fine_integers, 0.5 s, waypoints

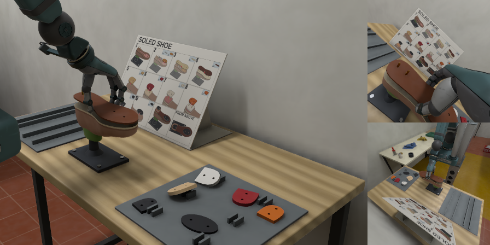R 23 455 948, -3 0 -100, -1 100 0, 53, tips 15 12 124, 21 77 125, 5 82 126. Base. Camera 902 -87 1306, -68 63 -37, 68 73 0
2338,45541,94786,85,-31127,-2,5284,1525,1170,12432,2076,7734,12513,476,8173,12578,0,0,0

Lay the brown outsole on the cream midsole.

2338,45541,94186,-50,-31067,77,3807,1714,2570,12331,2102,6812,12448,392,7636,12442,3,0,8
